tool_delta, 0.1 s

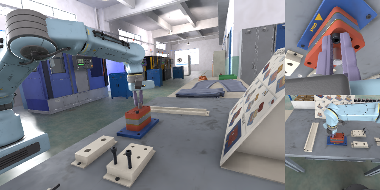R -33 141 616, 0 100 1, 93 0 36, 11. Camera 237, -1 18 98, 100 8 0

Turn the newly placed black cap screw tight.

R502500500501499548489
